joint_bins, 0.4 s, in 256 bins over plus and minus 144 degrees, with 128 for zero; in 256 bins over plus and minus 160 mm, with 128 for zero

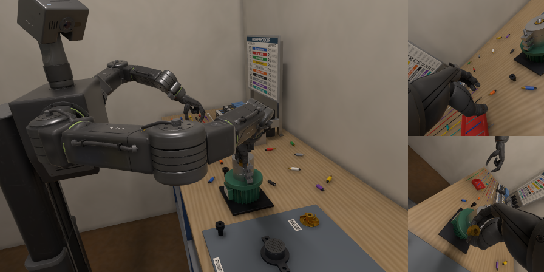R joints 92 43 -97 91 118 -58 -52, 526 -110 209, 3 -1 -100, 1 100 -1, 20, tips 12 23 104, 20 55 105, 5 57 105, -9 36 47, -18 35 43. L joints 122 76 -124 133 61 -64 65, 451 271 240, 0 0 -100, -100 0 0, 38, tips 12 -14 104, 20 -65 106, 6 -65 106, -9 -34 55, -18 -33 50. Torso joints 832. Base. Camera 285 -818 604, 17 91 -37, 97 -22 -9

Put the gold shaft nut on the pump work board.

126 134 124 134 121 137 135 16 128 128 128 128 128 128 128 128 128 128 128 128 128 128 128 128 128 128 128 128 128 128 122 128 128 128 128 128 128 128 128 128 128 128 128 128 128 128 129 128 128 128
